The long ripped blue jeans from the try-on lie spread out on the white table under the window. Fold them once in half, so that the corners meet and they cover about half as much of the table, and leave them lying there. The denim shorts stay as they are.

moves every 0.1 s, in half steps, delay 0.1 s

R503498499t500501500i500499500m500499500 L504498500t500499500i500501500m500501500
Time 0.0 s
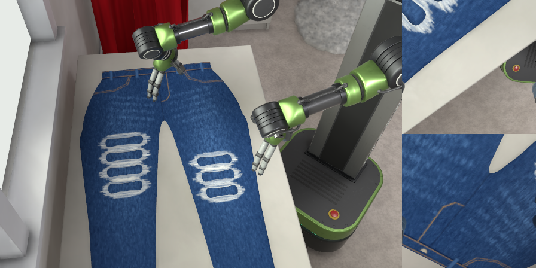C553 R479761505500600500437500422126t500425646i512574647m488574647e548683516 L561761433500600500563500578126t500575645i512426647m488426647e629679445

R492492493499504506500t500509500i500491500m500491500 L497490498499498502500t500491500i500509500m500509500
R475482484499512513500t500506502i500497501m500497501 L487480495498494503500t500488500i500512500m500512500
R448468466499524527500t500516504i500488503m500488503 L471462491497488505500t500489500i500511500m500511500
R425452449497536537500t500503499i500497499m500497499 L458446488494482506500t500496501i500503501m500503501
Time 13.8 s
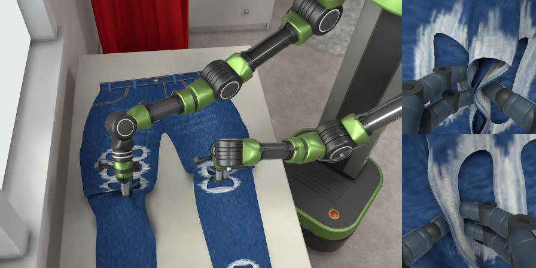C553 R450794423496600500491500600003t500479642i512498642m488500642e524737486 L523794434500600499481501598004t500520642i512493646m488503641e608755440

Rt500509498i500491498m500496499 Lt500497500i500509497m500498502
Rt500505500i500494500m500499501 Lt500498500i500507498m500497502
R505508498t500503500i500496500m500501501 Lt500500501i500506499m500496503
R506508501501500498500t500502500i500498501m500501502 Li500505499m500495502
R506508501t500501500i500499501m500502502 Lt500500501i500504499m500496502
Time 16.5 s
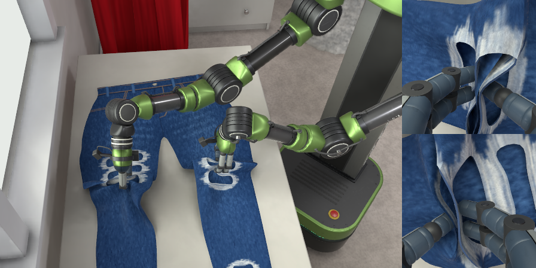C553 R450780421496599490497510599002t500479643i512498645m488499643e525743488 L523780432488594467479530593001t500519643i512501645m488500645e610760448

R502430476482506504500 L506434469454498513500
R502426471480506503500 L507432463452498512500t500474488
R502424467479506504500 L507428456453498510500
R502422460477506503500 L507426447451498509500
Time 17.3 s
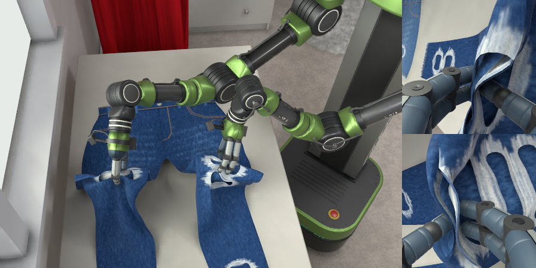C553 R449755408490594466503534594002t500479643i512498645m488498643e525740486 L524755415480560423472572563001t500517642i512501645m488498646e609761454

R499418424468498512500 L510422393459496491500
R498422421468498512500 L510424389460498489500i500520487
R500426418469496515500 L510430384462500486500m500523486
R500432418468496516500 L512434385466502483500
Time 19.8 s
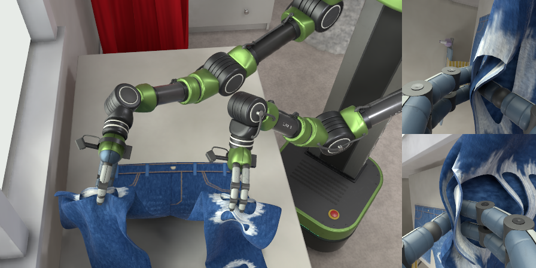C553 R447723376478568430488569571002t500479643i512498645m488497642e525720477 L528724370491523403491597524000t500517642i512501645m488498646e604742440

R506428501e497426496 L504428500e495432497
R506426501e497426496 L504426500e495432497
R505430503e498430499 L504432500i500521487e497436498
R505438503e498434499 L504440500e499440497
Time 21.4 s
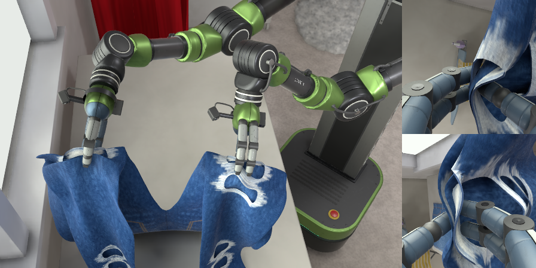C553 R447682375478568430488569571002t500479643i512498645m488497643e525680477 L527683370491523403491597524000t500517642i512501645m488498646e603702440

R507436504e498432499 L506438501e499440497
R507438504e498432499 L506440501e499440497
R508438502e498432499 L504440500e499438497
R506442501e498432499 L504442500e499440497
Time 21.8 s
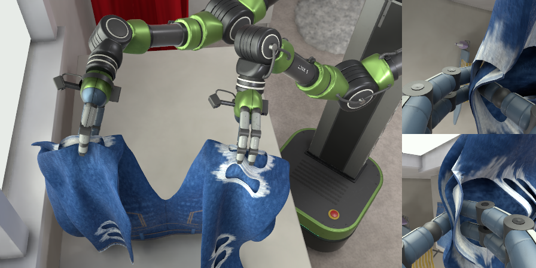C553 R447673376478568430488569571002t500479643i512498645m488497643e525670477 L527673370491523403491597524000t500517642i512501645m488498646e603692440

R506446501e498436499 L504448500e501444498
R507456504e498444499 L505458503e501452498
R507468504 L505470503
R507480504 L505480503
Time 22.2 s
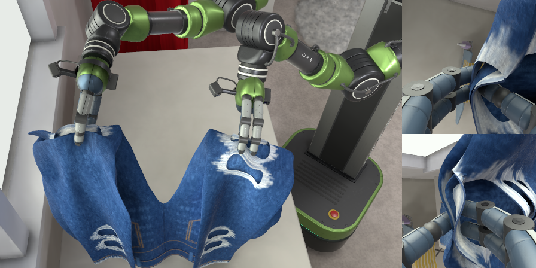C553 R447664375478568430488569571002t500479643i512498645m488497643e525661477 L527664370491523403491597524000t500517642i512501645m488498646e603683440

hold
hold
hold
hold
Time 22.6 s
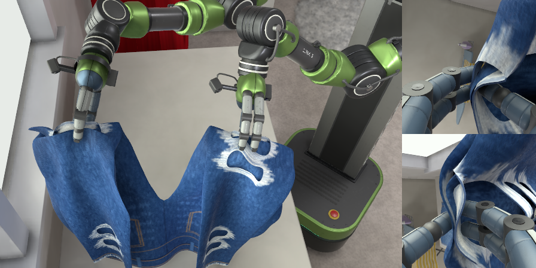C553 R447662375478568430488569571002t500479643i512498645m488497643e525659477 L527662370491523403491597524000t500517642i512501645m488498646e603681440

hold
hold
hold
hold
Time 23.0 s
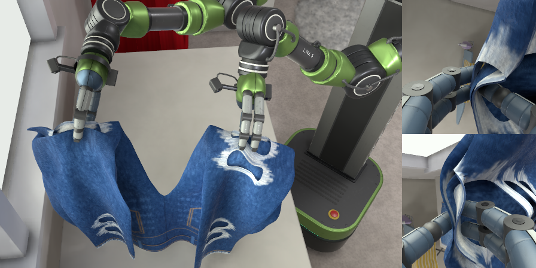C553 R447662375478568430488569571002t500479643i512498645m488497643e525659477 L527662370491523403491597524000t500517642i512501645m488498646e603681440

hold
L504496500
hold
hold
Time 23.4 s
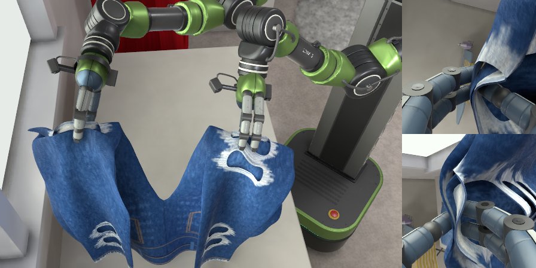C553 R447662375478568430488569571002t500479643i512498645m488497643e525659477 L527662370491523403491597524000t500517642i512501645m488498646e603681440

hold
hold
hold
hold
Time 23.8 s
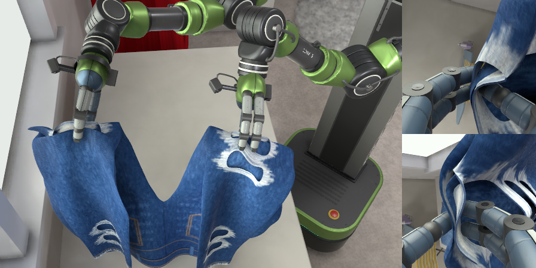C553 R447662375478568430488569571002t500479643i512498645m488497643e525659477 L527662370491523403491597524000t500517642i512501645m488498646e603681440

R509504517502500501500 L506506515
R509516533 L506518531
R510532552504500500500 L507536550
R511542566504500500500 L508546564
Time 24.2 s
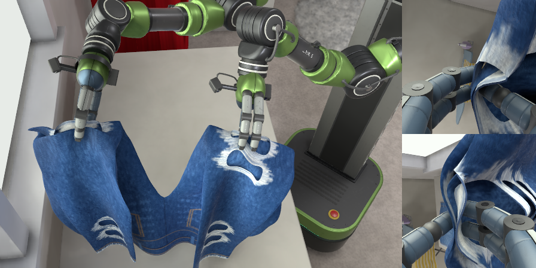C553 R447664377477569431488568572002t500479643i512498645m488497643e525662478 L527664372491523403491597524000t500517642i512501645m488498646e604682441

R512556580505502498500 L508558580
R514566590507502499500 L508568592
R515574596508502498500 L508576596501500503500
R513574599508502498500 L509580599
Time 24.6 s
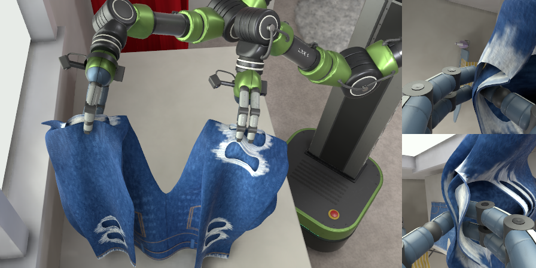C553 R448673390477571434489566574002t500479643i512498645m488497643e527677484 L528673384491523403491597524000t500517642i512501645m488498646e607690448

R513578599508502498500 L509580599
R511578598508502498500 L509580599501500503500
R512580596510500499500 L508580596
R512578596510500499500 L508580596503500504500
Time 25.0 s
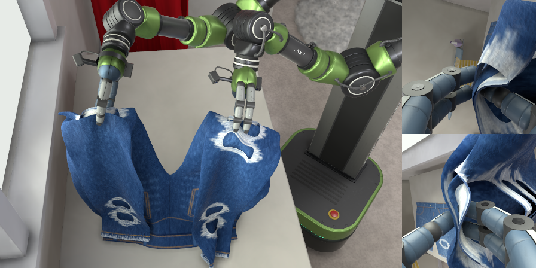C553 R450687407477575438491562578002t500479643i512498645m488497643e531692494 L528688401490523403490596524000t500517642i512501645m488498646e612699457

R512578596511502497500 L506582595505500503500
R513580595509502496500 L506582595510500503500
R513580595509502496500 L507582593519502504500
R512582594509502496500 L507582593528502504500
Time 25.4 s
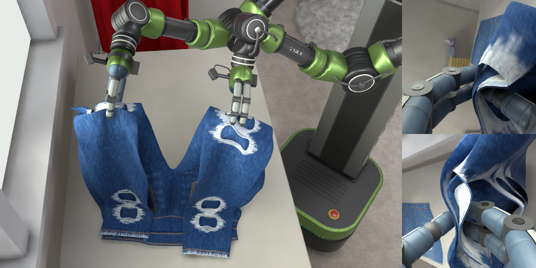C553 R451702423478579442493558581002t500479643i512498645m488497643e535702503 L529702417490526404488596527000t500517642i512501645m488498646e617705464

R512582594509502496500 L507580593536504504500
R510582593511502497500 L508582592542504503500
R511584591511502497500 L508582592545504502500
R511584591511500497500 L507582589543504501500
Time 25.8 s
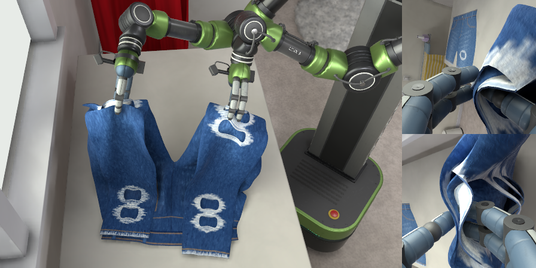C553 R452716439479582447495553584002t500479643i512498645m488497643e540710511 L529717434487543411486589544000t500517642i512501645m488499646e620708469

R511586591510500494500 L507584589539504499500t500475488
R511586591510502494500 L508584587538506498500
R512586589510502494500 L507586586536506497500
R512586589510502494500 L507586586536506497500
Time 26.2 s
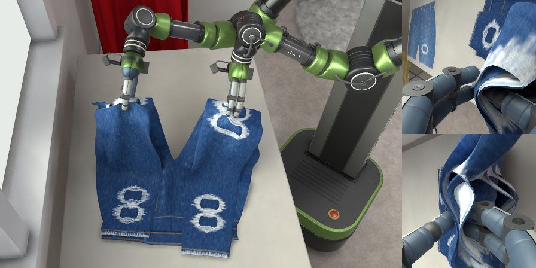C553 R454732455481586452497548588002t500479643i512498645m488498643e545716518 L530732449485563424488576564000t500517642i512502645m488499645e622710471

R510588588511502492500 L507588586536506497500
R510588588511502492500 L507588586536506497500
R509590586512500491500 L506590584536506497500
R509590586512500491500 L507590582536506497500
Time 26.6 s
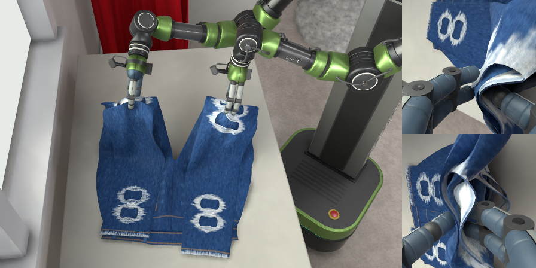C553 R455748470484589458500543590002t500479643i512498645m488498643e549719524 L530748465484577439491561579000t500517643i512502645m488500645e625711472

R509592586512500491500 L505590581536508497500
R510590584512502491500 L507592582536508497500
R509592583512502491500 L505592581535508495500
R510590581513502489500 L506592579535508495500
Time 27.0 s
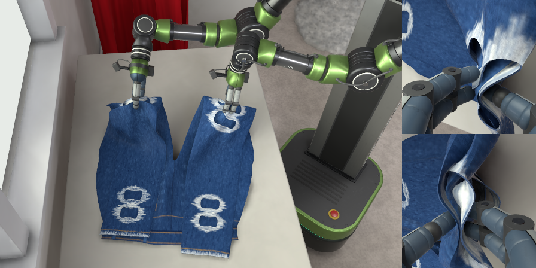C553 R456764485489592464502537593002t500479643i512498645m488498643e549720528 L530765479484589457496543590000t500517643i512502645m488500645e626712473

R509584574512502491500 L505584572532508495500
R508574564509500491500 L507574561528508495500
R506562554508500493500 L504560550523508497500
R505550544508500493500 L506552542520506497500
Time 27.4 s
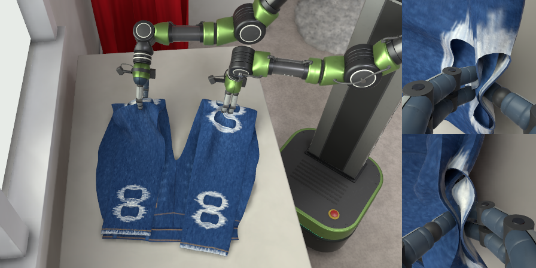C553 R457779498494595470505530595002t500479643i512498645m488498643e547719532 L531780492486596474501526597000t500517643i512502645m488500645e623710474

R505540535507502495500 L504542534517504498500
R505532528505500496500 L505532528513504498500
R504518518504500497500 L504518518m500520488
L504508509504502500500
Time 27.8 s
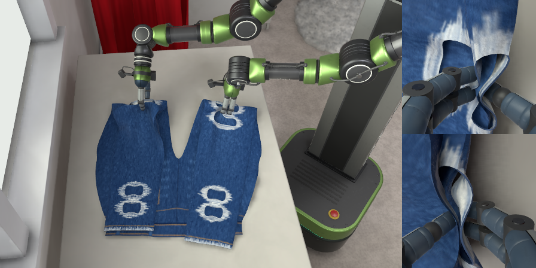C553 R458788505497596474506526596002t500479643i512498645m488498643e544716534 L531789499487598484504516599000t500517643i512502645m488501644e619706475

hold
hold
hold
hold
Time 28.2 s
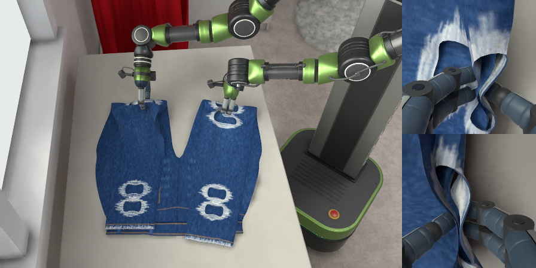C553 R458789506498597475506525597002t500479643i512498645m488498643e543716534 L531790500487598486505514599000t500517643i512502645m488501644e618705475

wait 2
Rt500521490i500484490m500489493 Lt500479490i500514491m500514492
Rt500502500i500511501m500514503 Lt500500499i500489501m500489501
Rt500478503i500538503m500539505 Lt500525503i500461504m500460504
Rt500469503i500544503m500545504 Lt500534503i500455503m500455504
Rt500470501i500544499m500536501 Lt500533502i500462501m500462502
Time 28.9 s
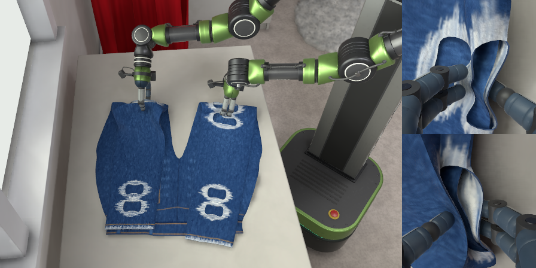C553 R458789506498597475506525597032t500470645i512518648m488520648e543716534 L531790500487598486505514599031t500529645i512481648m488480648e619705475

Rt500484499i500525498m500524498 Lt500517500i500476498m500477498
Rt500495499m500512498 Lt500505499i500488498
hold
R504494500i500501500 L503494499
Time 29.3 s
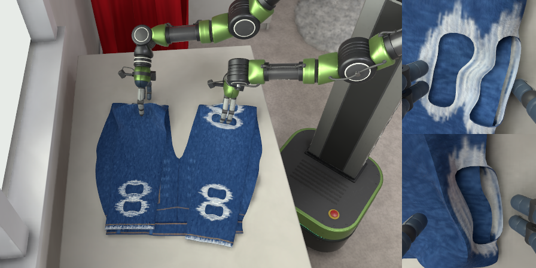C553 R458789506498597475506525597085t500448645i512550647m488550647e543716534 L531790500487598486505514599085t500552646i512451647m488450647e619705475

R504488500 L503488499
R504478500 L504478500
R502468501 L504468500
R502456501 L509456500
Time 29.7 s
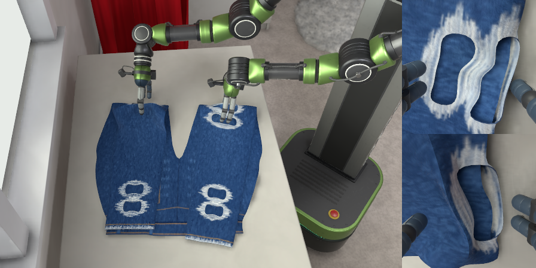C553 R458787506498597475506525597085t500448645i512551647m488551647e544716534 L531788500487598486505514599085t500552645i512449647m488449647e619706475

R498440503 L511442501
R496422507 L521422500
R493402512 L533402498
R487390518 L550392496
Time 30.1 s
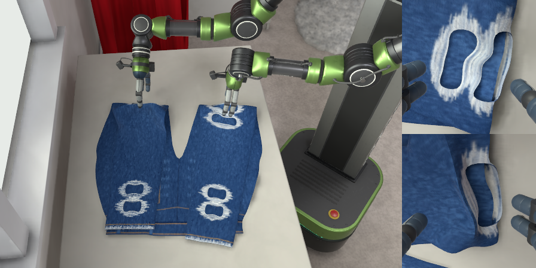C553 R457777507498597475506525597085t500448645i512551647m488551647e545717534 L533778500486598487505514599085t500552645i512449647m488449647e623710474

R482388524 L566392496
R476398530 L584400494
R473408535 L595410494
R472424537 L595426494
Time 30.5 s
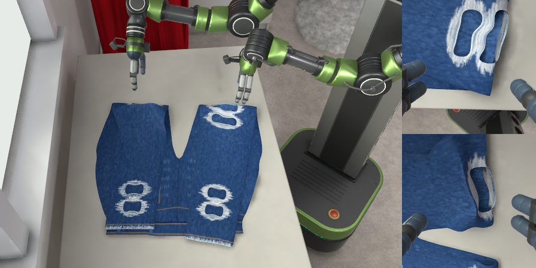C553 R453759511498597475506525597085t500448645i512551647m488551647e543715536 L544760499486598487505514599085t500552645i512449647m488449647e633718473

R474440534 L588442494
R482460524 L566462496
R490478513 L540480497
hold
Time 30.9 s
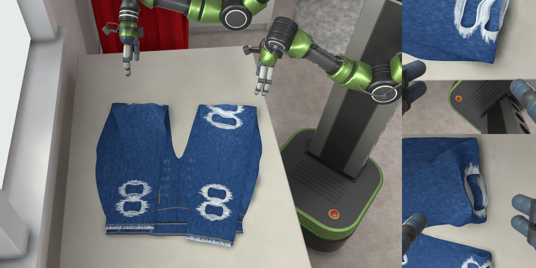C553 R449749516498597475506525597085t500448645i512551647m488551647e537710538 L557750498486598487505514599085t500552645i512449647m488449647e643724471

hold
R502498501
hold
hold
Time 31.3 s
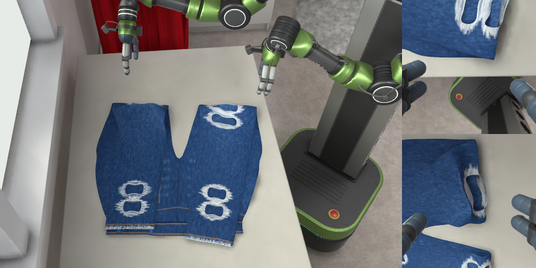C553 R448749517498597475506525597085t500448645i512551647m488551647e536710539 L558750498487598486505514599085t500552645i512449647m488449647e644724471

hold
L502498501
hold
hold
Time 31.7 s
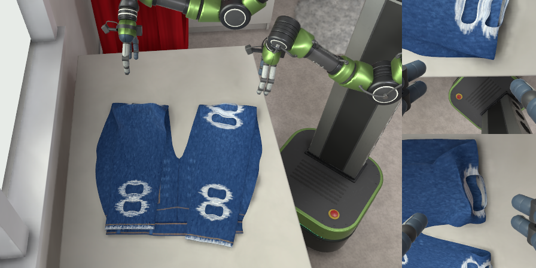C553 R448749517498597475506525597085t500448645i512551647m488551647e536710539 L558750498487598486505514599085t500552645i512449647m488449647e644724471

L502500501
hold
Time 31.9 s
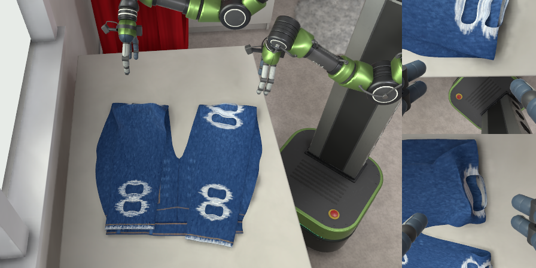C553 R448749517498597475506525597085t500448645i512551647m488551647e536710539 L558750498487598486505514599085t500552645i512449647m488449647e644724471

hold
hold
hold
hold
hold
hold
L503498499
done
